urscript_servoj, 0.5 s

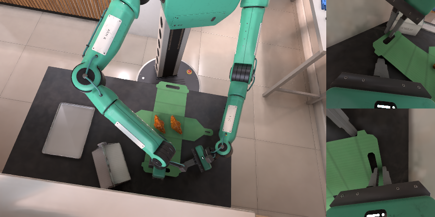R joints 71 37 -88 76 -116 70 -26, 724 -281 52, 23 -8 -97, 91 -34 24, 12. L joints 46 -6 -39 41 -96 52 -78, 722 -156 20, 15 -87 -47, -99 -17 0, 0. Torso joints 677. Base. Camera 767 -351 961, -34 16 -93, 20 97 9
servoj([1.2332, 0.6509, -1.5402, 1.3214, -2.0216, 1.2132, -0.4578]) # right
rq_move(226) # right
servoj([0.7963, -0.1012, -0.6793, 0.7075, -1.6741, 0.9049, -1.3586]) # left
rq_move(255) # left
set_torso([0.677])
set_base([0.000, 0.000, 0.0000])

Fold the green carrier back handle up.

servoj([1.2387, 0.6852, -1.5478, 1.4157, -2.0788, 1.2161, -0.3843]) # right
rq_move(248) # right
servoj([0.7926, -0.1141, -0.7005, 0.7277, -1.6901, 0.8863, -1.3210]) # left
set_base([0.000, 0.000, 0.0002])
